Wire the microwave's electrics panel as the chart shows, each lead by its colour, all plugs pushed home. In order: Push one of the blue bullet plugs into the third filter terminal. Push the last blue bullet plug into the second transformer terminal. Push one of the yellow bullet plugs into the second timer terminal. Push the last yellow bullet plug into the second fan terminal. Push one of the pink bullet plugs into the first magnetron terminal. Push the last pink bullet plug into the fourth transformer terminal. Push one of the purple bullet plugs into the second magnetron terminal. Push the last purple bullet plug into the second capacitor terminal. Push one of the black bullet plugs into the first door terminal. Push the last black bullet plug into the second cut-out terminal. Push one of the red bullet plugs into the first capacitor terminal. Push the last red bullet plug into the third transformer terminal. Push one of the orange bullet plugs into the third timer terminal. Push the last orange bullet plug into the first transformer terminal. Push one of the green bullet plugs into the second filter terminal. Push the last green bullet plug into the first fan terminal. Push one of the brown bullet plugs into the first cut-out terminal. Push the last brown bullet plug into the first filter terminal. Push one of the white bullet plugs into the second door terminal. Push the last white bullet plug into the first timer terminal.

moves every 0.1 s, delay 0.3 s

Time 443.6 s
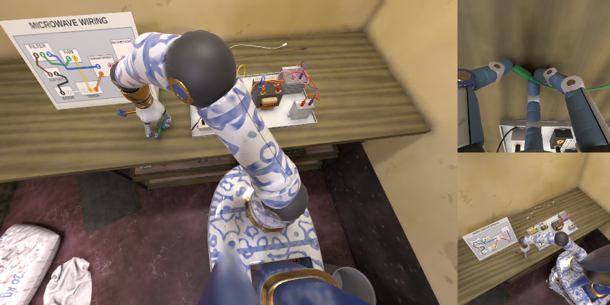C566 R433647345501600503530496595022t500461646i508504647m493504647e490544302 E493566

R501501502491500503500
R501501503484500505500
R501500504478500507500t500500499
R501499505473500508500i499499500
R501500505472500509500t500498499
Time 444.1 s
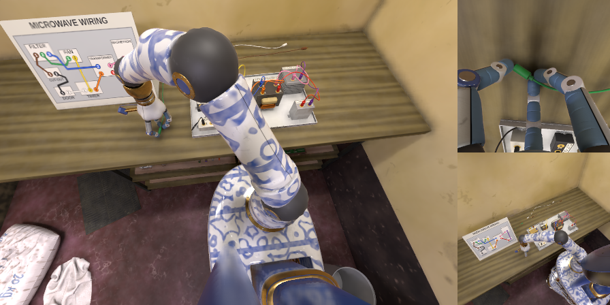C566 R434647345498600494530506595021t500462648i508505647m493504647e491545304 E493566

R501500504472500510500
R501500504472500510500
R501500504476500508500
R501500503481500506500
R501500501489500504500
